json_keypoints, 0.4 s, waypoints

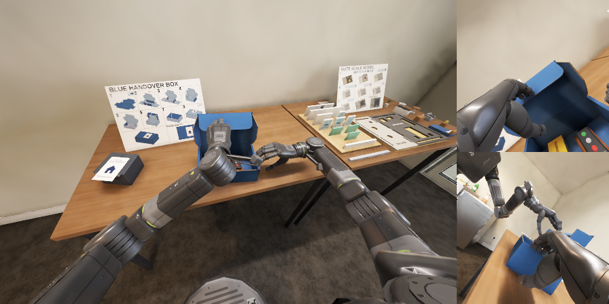R 489 -276 857, 4 75 -66, 1 66 75, 62, tips 15 8 125, 21 86 125, 4 86 125, -13 86 122, -28 88 109. L 556 -120 970, 65 -15 -75, -73 17 -66, 75, tips 15 -4 125, 20 -92 127, 4 -96 125, -13 -96 122, -28 -97 106. Base. Head -14 39. Camera 118 -21 1332, 70 -19 -69, -24 -97 2
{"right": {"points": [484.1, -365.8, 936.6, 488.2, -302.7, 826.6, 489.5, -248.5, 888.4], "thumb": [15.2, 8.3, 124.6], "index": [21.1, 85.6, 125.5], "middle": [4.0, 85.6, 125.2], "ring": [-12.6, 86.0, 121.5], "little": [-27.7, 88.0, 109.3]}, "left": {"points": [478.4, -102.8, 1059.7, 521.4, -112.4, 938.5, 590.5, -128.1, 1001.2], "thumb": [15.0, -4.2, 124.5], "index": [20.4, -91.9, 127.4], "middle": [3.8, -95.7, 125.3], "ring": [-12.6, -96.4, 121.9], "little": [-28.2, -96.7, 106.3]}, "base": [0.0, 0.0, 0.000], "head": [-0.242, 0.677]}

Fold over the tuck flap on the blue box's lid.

{"right": {"points": [482.7, -363.5, 927.1, 486.3, -298.8, 820.6, 488.6, -252.8, 870.1], "thumb": [14.9, 8.3, 124.6], "index": [20.9, 71.7, 124.3], "middle": [4.7, 72.4, 123.2], "ring": [-12.6, 86.6, 121.5], "little": [-27.0, 88.1, 109.2]}, "left": {"points": [487.4, -105.8, 1126.5, 514.9, -111.4, 1002.5, 584.5, -127.4, 1047.3], "thumb": [14.9, -7.5, 124.2], "index": [21.0, -87.3, 125.7], "middle": [3.9, -85.5, 125.2], "ring": [-12.5, -86.7, 121.9], "little": [-27.2, -88.2, 109.6]}, "base": [0.1, -0.4, 0.001]}
